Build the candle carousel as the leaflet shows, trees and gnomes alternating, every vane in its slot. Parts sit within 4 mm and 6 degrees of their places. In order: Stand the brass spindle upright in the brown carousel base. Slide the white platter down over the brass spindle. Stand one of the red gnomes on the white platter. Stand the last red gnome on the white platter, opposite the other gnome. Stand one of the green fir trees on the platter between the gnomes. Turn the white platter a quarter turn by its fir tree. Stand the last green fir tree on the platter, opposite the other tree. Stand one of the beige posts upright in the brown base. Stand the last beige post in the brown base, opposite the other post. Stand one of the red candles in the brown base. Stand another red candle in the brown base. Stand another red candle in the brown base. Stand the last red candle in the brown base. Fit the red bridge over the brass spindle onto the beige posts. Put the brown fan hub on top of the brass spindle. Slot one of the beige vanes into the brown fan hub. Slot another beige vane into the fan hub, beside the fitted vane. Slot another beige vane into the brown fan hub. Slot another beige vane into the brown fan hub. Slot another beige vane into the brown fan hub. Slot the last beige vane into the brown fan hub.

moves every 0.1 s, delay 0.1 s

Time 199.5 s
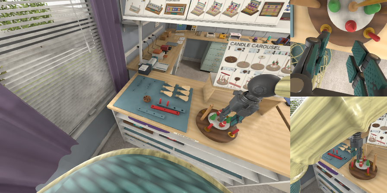C546 R607618323501600501587500451045e659501229

R449508520500512501500e470482552
R452508526500512501500e468486554
R455507531501513501500e467489554
R459507535501513501500e467493552
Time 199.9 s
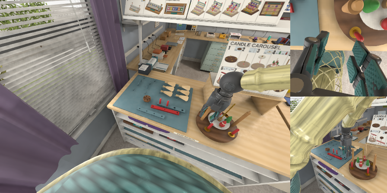C546 R586621332501600501576500436045e645492252

R462507539501513501500e466497550
R464507542501513501500e466501548
R465507543500513501500e466503546
R466508543500512501500e466506543
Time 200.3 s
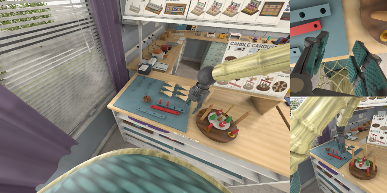C546 R569624349501600501562500422045e630490274

R466509543501512500500e466508541
R466509542501513500500e466509539
R466511539501512501500e466510537
R467513534501511501500e467511533
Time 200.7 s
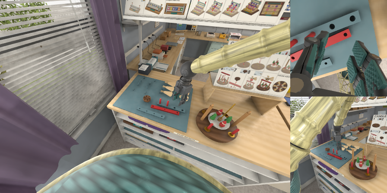C546 R555627367501600500546500411045e614493293

R473513526501508500500e472510526
R480511518501504500500e480509519
R487507510e489506511
R495503504501501500500e496502505
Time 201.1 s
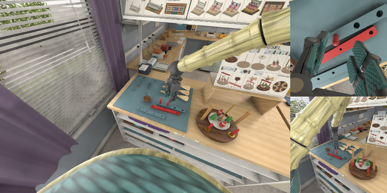C546 R544632377500600500538500407045e602497305

R499501501
hold
hold
R500508500501500500485
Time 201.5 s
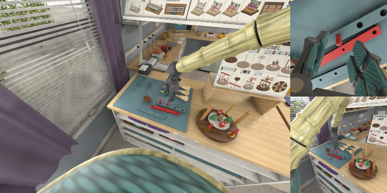C546 R543633378501600501537500407045e601498307

R500518500
R500522500
R501521501e500513509
R500518500e501512508
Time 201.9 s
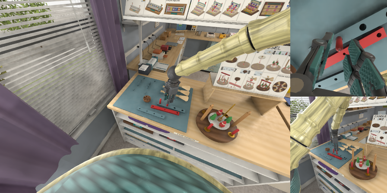C546 R544640378501600501537501407030e599500309

R500515499e499509507
R499510500e498505505
R499506500e498503503
R500503500e499501501
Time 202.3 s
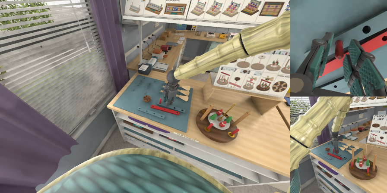C546 R543646378501600501537501407030e599505312

hold
hold
R500499500500500500470
hold
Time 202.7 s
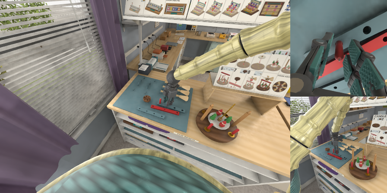C546 R543647378501600501537501407029e599505312

hold
hold
hold
hold
R500489500
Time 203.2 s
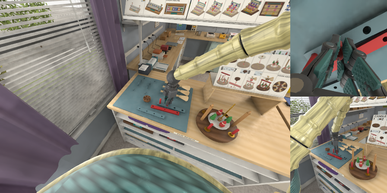C546 R543647378501600501537501407008e599505312

R503479499
R513477496500502500500
R526480492500505500500
R539482489499510501500e527487474
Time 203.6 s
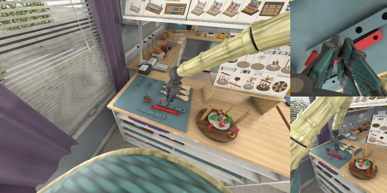C546 R548639377501600502535501406008e601501308

R548484487499514500500e531488471
R551486486500515500500e529488470
R552488486500516500500e526488470
R552489485499517499500e524490471
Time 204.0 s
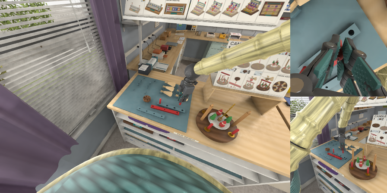C546 R568632371500600502515502401008e613495296

R553491485499517499500e522492471
R553495486500516500500e521494473
R552498486500516500500e521496475
R548502487499515499500e518499480
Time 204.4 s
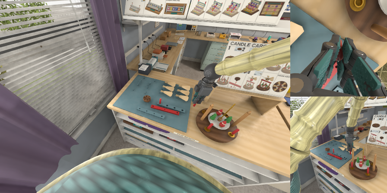C546 R591629365499600501490501400008e624491283

R543507488499513499500e515502485
R532509491500508499500e511504491
R521509494500504499500
R510505497
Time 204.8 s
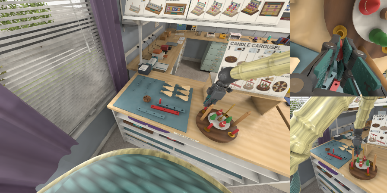C546 R608632360500600501474501403008e631492275

R503501500
hold
hold
hold
R499502500
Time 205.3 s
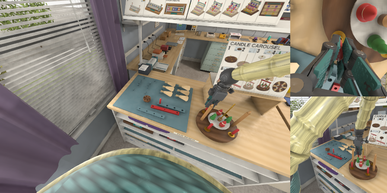C546 R610633359501600500474501403007e632493275

R499505500
R500506501
R500505501
R500505500
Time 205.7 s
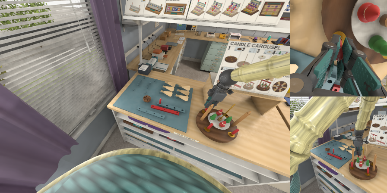C546 R610635360500600500474501403007e632494276

R500505499
R500505500
R499505500
R500506500
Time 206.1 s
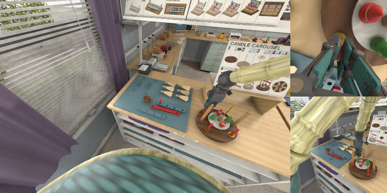C546 R610637360500600500474500403007e632494278

R500506500e502504502
R500505500
R500504500
hold
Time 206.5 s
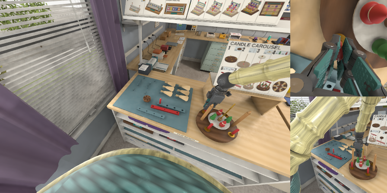C546 R610640360500600500474500403007e632496279

hold
R499501500500500500522
hold
hold
hold
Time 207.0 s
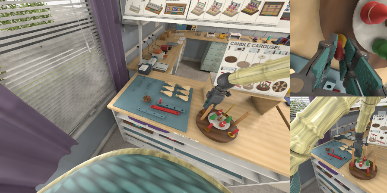C546 R610640360500600500474500403026e632496279

R500497500
R500487500
R499476501e501489487
R493470502e498487486
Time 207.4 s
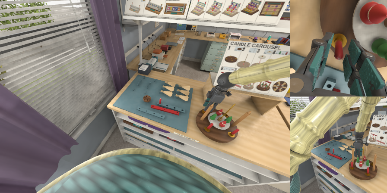C546 R610638359500600500474500403030e632495278

R486471503e493487491
R472478508500499500500e486488502
R460485513500498500515e479490513
R452492515500497500500e473493521
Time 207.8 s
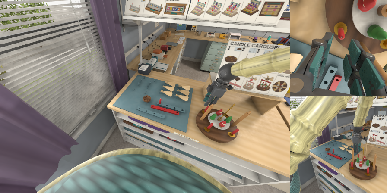C546 R603627361500600501474501403030e629490275

R449496515500498500500e472496523
R449499515500498500500e471498525
R449500515500498500500e471500525
R449502515500497500500e471501525
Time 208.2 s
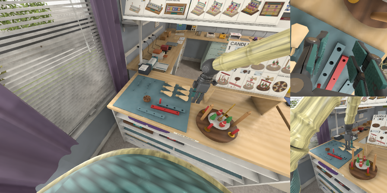C546 R582624368501600501478501402045e616487285

R449504515500497501500e470503525
R450505515500498501500e469504525
R450505515500498500500e469506524
R450507515501497500500e469507524
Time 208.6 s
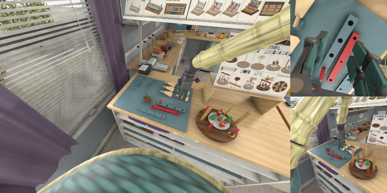C546 R560626375501600500481500402045e603488296

R451509515e469509523
R455510513500498501500
R461512511500498501500
R471510509
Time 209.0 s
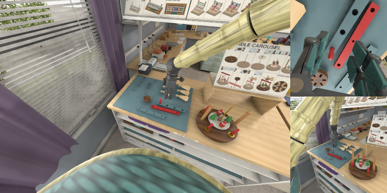C546 R539629381501600500485500401045e589492307

R481508506e487507511
R491505502e496505506
R497502500
hold
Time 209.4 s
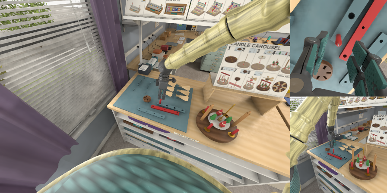C546 R530633384500600500485500401045e582495312

hold
hold
R501509500500500500485
R501518500
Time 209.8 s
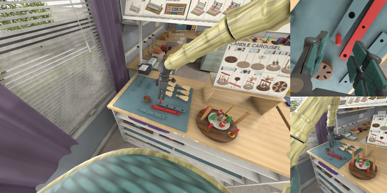C546 R530633384500600501486501401045e582495311

R500522500
R500521500e498512509
R500518500
R500514500
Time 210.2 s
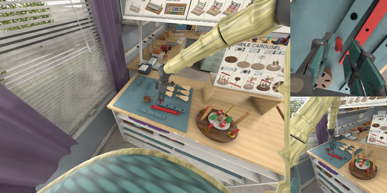C546 R530642384500600500486500401030e581499315

R500510500
R499507499
hold
hold
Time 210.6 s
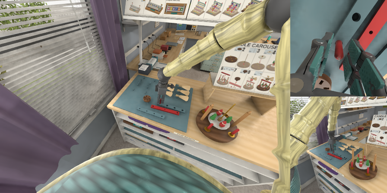C546 R530646384500600500486500401030e579502317

R501500500500500500470
R500500500
hold
hold
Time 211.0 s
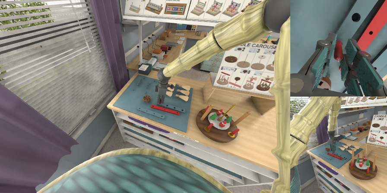C546 R530647384500600500486500401009e579502317

hold
hold
R500490500
R503480499e508489491
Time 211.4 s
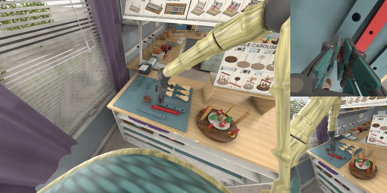C546 R530646384500600500486500401008e579502317

R513477496e516487487
R525481494e521488484
R538484496e529490482
R548487497500501500500e535494481
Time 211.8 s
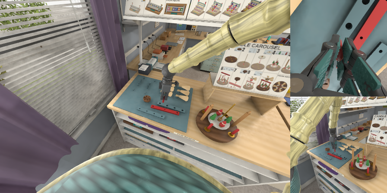C546 R537637382500600501486501401008e585496312

R553490499500502500500e537497482
R553493501e535500483
R553494503500502499500e533502485
R553496503
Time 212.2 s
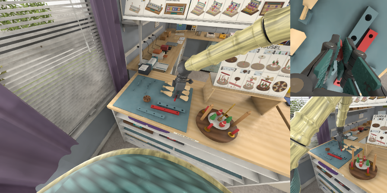C546 R560633382500600501484501401008e600495304

R554496502500502500500
R553497500e531505483
R553497495500501499500e531505481
R553497491500502499500e529503479
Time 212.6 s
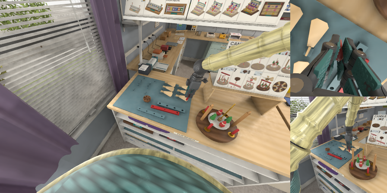C546 R584632382500600501481501402008e615497297

R551496487e528501476
R550496483500501499500e528501474
R549497479499502499500e527500472
R547497475499502500500e526499470
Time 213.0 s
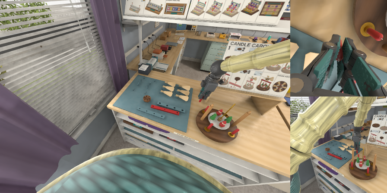C546 R606631376500600501479501402008e628498286

R545497472500502500500e524497468
R543497469e523498466
R543497469500501499500e522499465
R542499469499502499500e521501466
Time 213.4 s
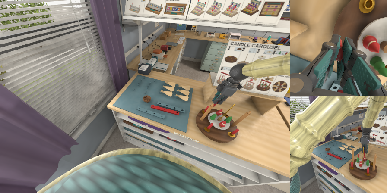C546 R626629363500600502476501403008e639497271

R538501472e519502471
R531505476499501500500e515504477
R521508484e510504487
R511510492e505505497
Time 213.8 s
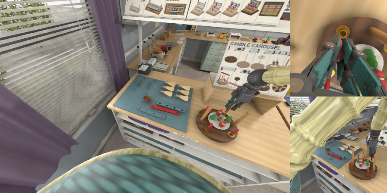C546 R641631352500600501474501403008e648498258

R504507498e502502501
Re500501501
hold
R499499499
